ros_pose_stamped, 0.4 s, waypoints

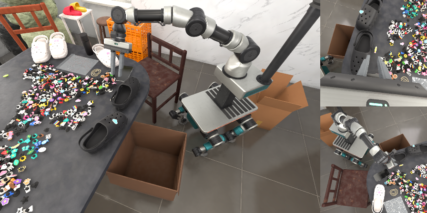R 735 -174 883, 33 32 -89, 77 -64 6, 29. Camera 810 504 1438, -28 -54 -79, -90 43 2
pose: {position: {x: 0.7348, y: -0.1743, z: 0.8829}, orientation: {x: -0.877, y: -0.420, z: -0.223, w: 0.074}}
gripper: {position: 0.0290}

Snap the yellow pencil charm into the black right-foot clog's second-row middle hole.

pose: {position: {x: 0.7678, y: -0.1508, z: 0.8345}, orientation: {x: -0.884, y: -0.382, z: -0.256, w: 0.086}}
gripper: {position: 0.0261}
